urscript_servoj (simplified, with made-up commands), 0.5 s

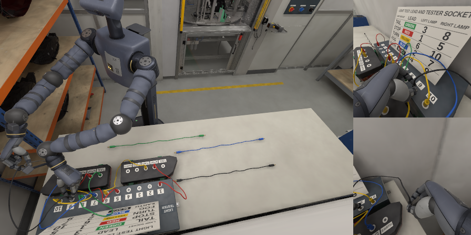R joints 68 4 -56 56 45 -52 61, 737 77 182, 5 60 -80, 100 -9 0, 1, tips 14 37 124, 16 59 126, 6 45 64, -10 43 56, -22 42 52. L joints 75 21 -84 58 31 -101 161, 710 302 124, 56 23 -80, 39 -92 0, 0, tips 15 -38 123, 16 -60 125, 6 -45 63, -10 -43 56, -22 -42 51. Torso joints 744. Base. Camera 582 732 908, -52 -31 -79, -57 82 6
right: servoj([1.1803, 0.0689, -0.9733, 0.9727, 0.7927, -0.8989, 1.0623])
right: rq_move(253)
right: set_thumb([0.014, 0.037, 0.124])
right: set_index([0.016, 0.059, 0.126])
right: set_middle([0.006, 0.045, 0.064])
right: set_ring([-0.010, 0.043, 0.056])
right: set_little([-0.022, 0.042, 0.052])
left: servoj([1.3061, 0.3690, -1.4702, 1.0162, 0.5368, -1.7666, 2.8138])
left: rq_move(255)
left: set_thumb([0.015, -0.038, 0.123])
left: set_index([0.016, -0.060, 0.125])
left: set_middle([0.006, -0.045, 0.063])
left: set_ring([-0.010, -0.043, 0.056])
left: set_little([-0.022, -0.042, 0.051])
set_torso([0.744])
set_base([0.000, 0.000, 0.0000])

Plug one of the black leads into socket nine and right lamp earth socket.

right: servoj([1.1821, 0.0652, -0.9730, 0.9636, 0.7954, -0.8964, 1.0577])
right: set_thumb([0.015, 0.045, 0.122])
right: set_index([0.017, 0.051, 0.123])
left: servoj([1.2946, 0.3605, -1.4713, 0.9931, 0.5318, -1.7481, 2.8142])
left: set_thumb([0.019, -0.069, 0.107])
left: set_index([0.022, -0.028, 0.108])
left: set_little([-0.022, -0.042, 0.052])
